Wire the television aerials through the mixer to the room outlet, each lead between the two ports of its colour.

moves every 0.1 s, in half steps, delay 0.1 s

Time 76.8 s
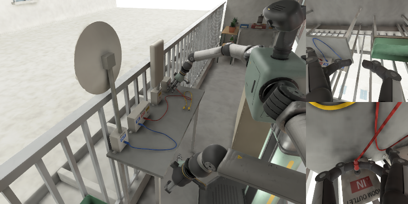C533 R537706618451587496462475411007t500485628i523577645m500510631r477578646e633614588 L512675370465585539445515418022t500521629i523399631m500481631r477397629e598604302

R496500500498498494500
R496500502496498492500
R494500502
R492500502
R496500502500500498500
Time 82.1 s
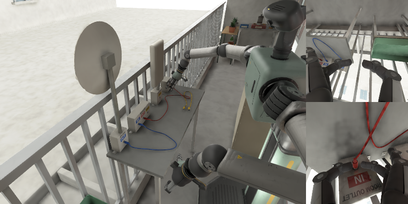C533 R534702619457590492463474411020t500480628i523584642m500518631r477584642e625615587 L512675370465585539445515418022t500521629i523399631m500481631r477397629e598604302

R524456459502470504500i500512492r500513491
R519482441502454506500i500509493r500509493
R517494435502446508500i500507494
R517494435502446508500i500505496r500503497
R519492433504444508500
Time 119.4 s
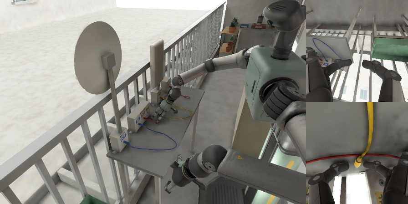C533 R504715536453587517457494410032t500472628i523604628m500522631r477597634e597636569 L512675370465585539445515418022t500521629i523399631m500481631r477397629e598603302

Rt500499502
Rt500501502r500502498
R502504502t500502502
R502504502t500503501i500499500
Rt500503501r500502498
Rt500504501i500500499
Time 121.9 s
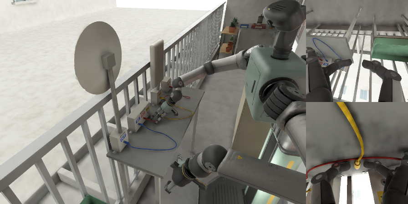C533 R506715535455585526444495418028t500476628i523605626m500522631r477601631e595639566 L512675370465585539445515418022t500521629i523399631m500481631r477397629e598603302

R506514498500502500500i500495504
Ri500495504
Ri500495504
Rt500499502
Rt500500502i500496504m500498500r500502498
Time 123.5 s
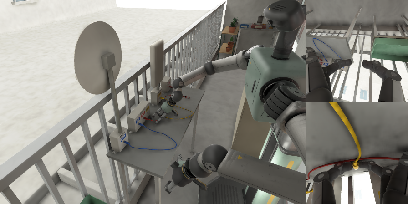C533 R506715535455585526442494419010t500482628i523605627m500510631r477600632e595640566 L512675370465585539445515418022t500521629i523399631m500481631r477397629e598603302

Rt500517490i500493506m500474479r500498501
Rt500523485i500492507m500468469r500495504
Rm500468470r500494505
R504512500i500494505r500496503
Rt500523485m500467470r500497502
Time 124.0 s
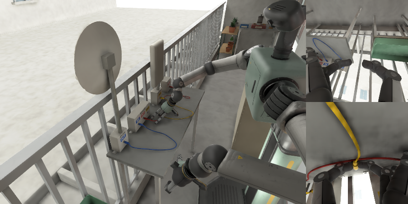C533 R506715534454585526442494419008t500483627i523604628m500509630r477593637e595640566 L512675370465585539445515418022t500521629i523399631m500481631r477397629e598603302

Ri500494505m500467469r500497502
hold
R504510500t500523484m500466468r500497502
R504500500
R502486500e492490500
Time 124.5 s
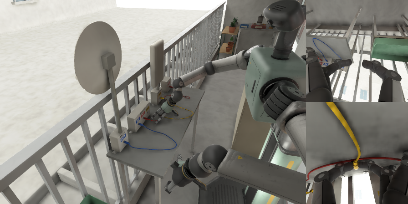C533 R506715534455585526442494419007t500484628i523604628m500509631r477589640e595640566 L512675370465585539445515418022t500521629i523399631m500481631r477397629e598603302

R500466500500498500500e490482504
R498452496496498504500t500523484i500494505m500466469
R493462486482496511500t500520487i500494505m500469474r500498501
R487480477469492517500t500517490i500494505m500473480r500496502
R483492473461488524500t500514492i500493505m500477484
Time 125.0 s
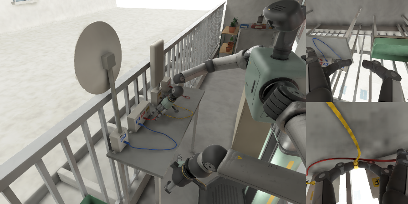C533 R506707532451585520444487418007t500484629i523596635m500509632r477587641e597636569 L512675370465585539445515418022t500521629i523399631m500481631r477397629e598604302

R478494467457486528500t500516490i500493504m500474480r500497502
R478494465455486530500t500518488i500493504m500471477r500498501
R476494467455486528500t500521486i500493504m500469473
R477498475461488526500t500523484i500493504m500466469r500501499
R477500483469490521500t500524482i500494503m500464465r500500499
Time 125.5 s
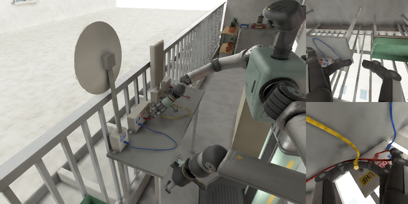C533 R499704522432570479463443427007t500484629i523584642m500509632r477582644e611638575 L512675370465585539445515418022t500521629i523399631m500481631r477397629e598603302

R478504497479494513500r500499500
R476504507490498506500i500498501r500497501
R480506509t500524481i500498500r500496502
R484504507
R492502506t500523483m500465467r500497501
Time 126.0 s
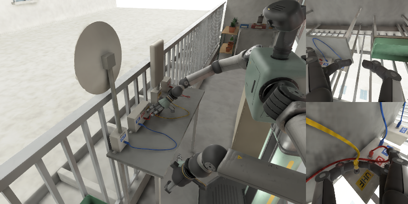C533 R493705522427561468471431434007t500485629i523578645m500509632r477579644e612641574 L512675370465585539445515418022t500521629i523399631m500481631r477397629e598603302

Rt500521486i500496502m500468473r500496502
Rt500518488i500495502m500472478r500494502
Rt500514491m500477483
Rt500513492i500498501m500478485r500498500
Ri500503499r500504498
Ri500515493r500517492
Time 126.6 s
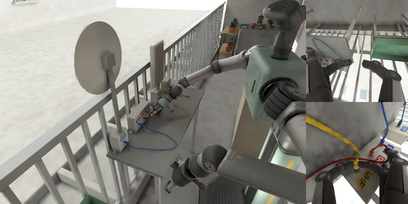C533 R492705522427561468471431434007t500484630i523574646m500509633r477572647e612641574 L512675370465585539445515418022t500521629i523399631m500481631r477397629e598603302

Ri500522487r500523487
Ri500522486r500522486
Ri500518487r500517488
hold
hold
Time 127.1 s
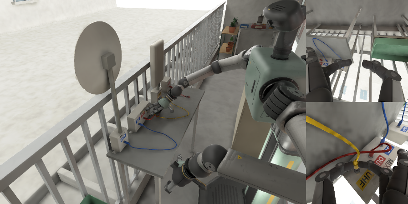C533 R492705522427561469471431434007t500484630i523599632m500509633r477599632e612641574 L512675370465585539445515418022t500521629i523399631m500481631r477397629e598603302

hold
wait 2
R496500502
R490498506498498500500
R488498509
R490500506
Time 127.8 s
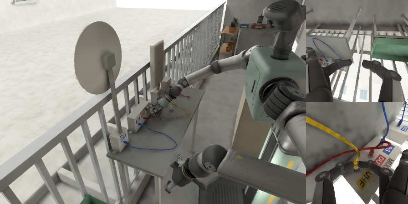C533 R491705523427561468471431434007t500484630i523603628m500509633r477604628e611641573 L512675370465585539445515418022t500521629i523399631m500481631r477397629e598603302

hold
R500500500
hold
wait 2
R500502504
R498500504
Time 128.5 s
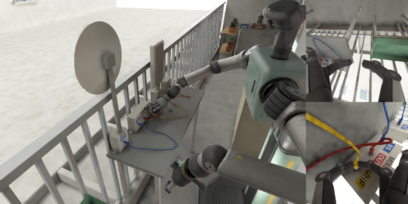C533 R489704524428561467471431434007t500484630i523603628m500509633r477604628e610641573 L512675370465585539445515418022t500521629i523399631m500481631r477397629e598603302

R498500504
R498500504
R496502504
R494500504
R494500504
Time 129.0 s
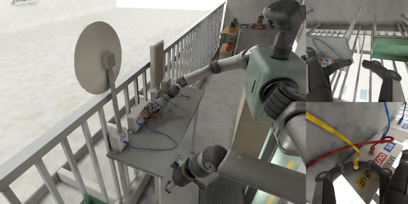C533 R488705524428561467471431434007t500484630i523603628m500509633r477604628e609641573 L512675370465585539445515418022t500521629i523399631m500481631r477397629e598603302

R492500506
R490498508
R488498509500502500500
R488498509
hold
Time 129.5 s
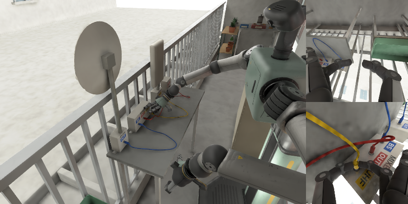C533 R488705525428561467471431434007t500484629i523603628m500509633r477604628e609641572 L512675370465585539445515418022t500521629i523399631m500481631r477397629e598603302

hold
R492498510
R493498512
hold
R490498510
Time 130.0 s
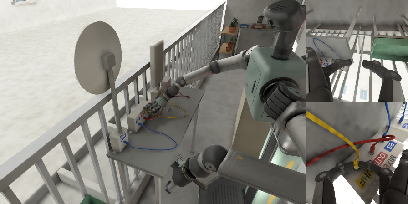C533 R488704525428561467471431434007t500484629i523603628m500509633r477604628e609641572 L512675370465585539445515418022t500521629i523399631m500481631r477397629e598603302

R488498507
R486498505
hold
hold
R486498511
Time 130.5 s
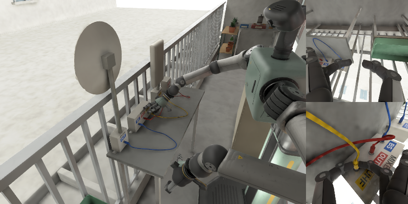C533 R487705525428561467471431434007t500484629i523603628m500509632r477604628e608641572 L512675370465585539445515418022t500521629i523399631m500481631r477397629e598603302

R485498513
R483498515
R481496515
R479496515
R477494515
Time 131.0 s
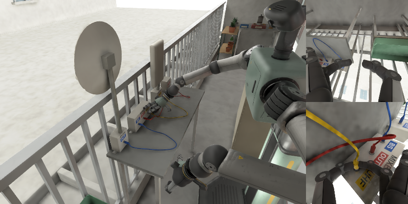C533 R487705525428562467471431434007t500484629i523603628m500509632r477604628e608641572 L512675370465585539445515418022t500521629i523399631m500481631r477397629e598603302

R479494515
hold
hold
R490498508t500510495m500483490
R498502504t500503498m500493497e498494504
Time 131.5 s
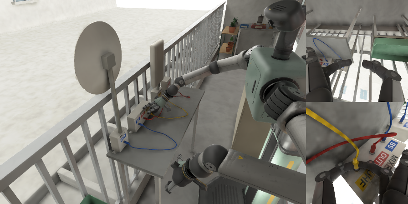C533 R486705525429562467471431434007t500484629i523603628m500509632r477604628e607641571 L512675370465585539445515418022t500521629i523399631m500481631r477397629e598603302

R500502502t500499500m500499500e498494504
R500502502m500501500
R502504500t500499500
R504504500506500498500t500499500
R510504496529498485500t500497500m500502499
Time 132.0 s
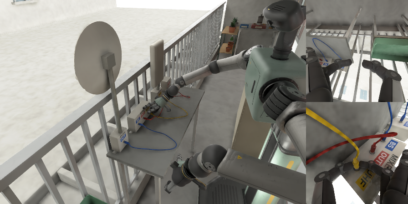C533 R486705525428561468471431434011t500483629i523603628m500511633r477604628e607640572 L512675370465585539445515418022t500521629i523399631m500481631r477397629e597604302

R514504493555496471500t500492500m500507498
R514500493561496469500t500494500i500499500m500510498
R512498495551498474500t500497500i500499501m500506499
R508498498531500485500t500501500r500499501
Rt500503500m500499500
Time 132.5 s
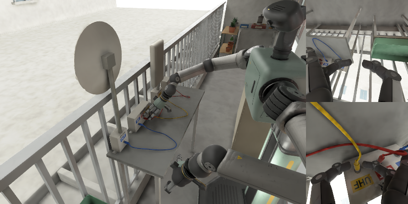C533 R489706524444583498462472412024t500477629i523603629m500519631r477603628e594635568 L512675370465585539445515418022t500521629i523399631m500481631r477397629e598604302

hold
hold
hold
hold
hold
hold
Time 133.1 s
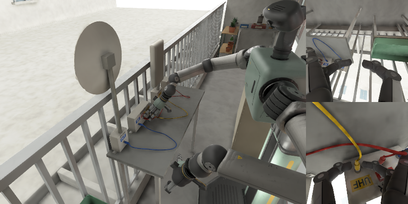C533 R490706525445583500461474411021t500480629i523603629m500518631r477603629e592635566 L512675370465585539445515418022t500521629i523399631m500481631r477397629e598604302

R500500500
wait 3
R504506500t500502500m500496500
R504510498t500504500m500494500
R504510500
Rt500504500m500494500
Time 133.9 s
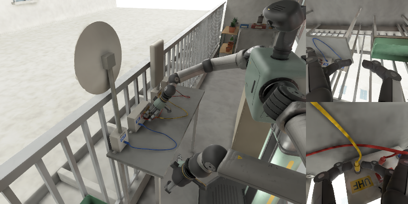C533 R490707524445583500461474411017t500481629i523603629m500516631r477603629e592635566 L512675370465585539445515418022t500521629i523399631m500481631r477397629e598604302

Rt500504500
Rt500504500
Rt500504499m500500499
Rt500502498m500494497
Rt500506496i500496503m500487493r500497503
